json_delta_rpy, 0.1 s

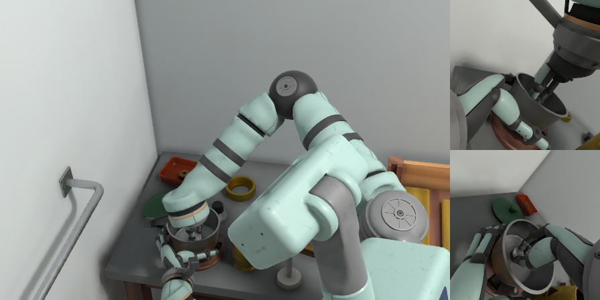R 534 -260 51, 1 -1 -100, 40 -91 1, 11, tips 12 27 105, 18 50 105, 3 50 105. L 529 -246 49, -8 -98 -17, -100 8 0, 81, tips 13 25 95, 18 -103 95, 3 -104 96. Base. Camera -81 553 1072, 42 -66 -62, -86 -50 -5

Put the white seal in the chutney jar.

{"right": {"position": {"x": -0.2, "y": -0.7, "z": 6.6}, "grip": 0.23, "thumb": {"thumb_x": 1.0, "thumb_y": -3.7, "thumb_z": -0.1}, "index": {"index_x": 0.2, "index_y": 3.9, "index_z": -0.2}, "middle": {"middle_x": 0.5, "middle_y": 3.9, "middle_z": 0.0}}, "left": {"position": {"x": 0.7, "y": -0.2, "z": -0.5}}}
